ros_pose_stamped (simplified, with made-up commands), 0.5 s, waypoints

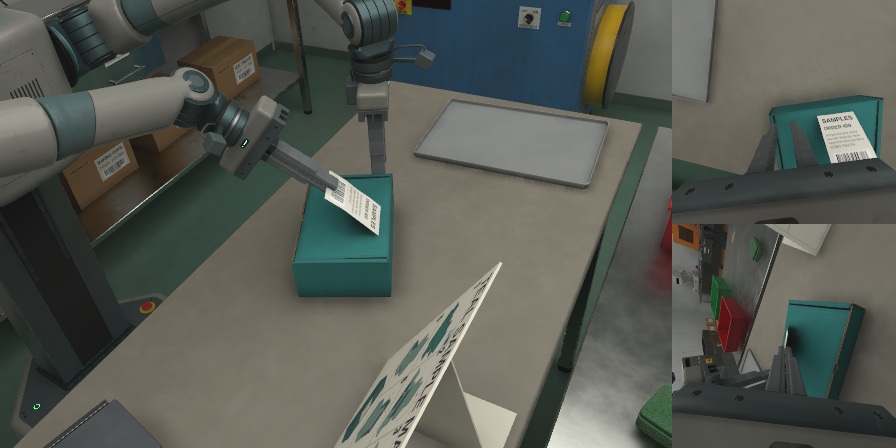R 717 165 1009, 67 36 -65, -57 -31 -76, 0. L 734 295 978, 0 0 -100, 47 -88 0, 25. Base. Camera 1211 -463 1580, -48 61 -64, 83 54 -10
right_pose: {position: {x: 0.7172, y: 0.1646, z: 1.0095}, orientation: {x: -0.778, y: 0.467, z: -0.218, w: 0.360}}
right_gripper: {position: 0.0002}
left_pose: {position: {x: 0.7342, y: 0.2950, z: 0.9781}, orientation: {x: 0.970, y: 0.242, z: 0.000, w: 0.001}}
left_gripper: {position: 0.0250}
base: {forward: 0.0000, left: 0.0000, turn_left: 0.000}

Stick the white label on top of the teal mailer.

right_pose: {position: {x: 0.6976, y: 0.1534, z: 0.9700}, orientation: {x: -0.778, y: 0.467, z: -0.218, w: 0.360}}
right_gripper: {position: 0.0000}
left_pose: {position: {x: 0.7631, y: 0.2039, z: 0.9707}, orientation: {x: 0.970, y: 0.242, z: 0.000, w: 0.000}}
base: {forward: 0.0000, left: -0.0001, turn_left: 0.000}
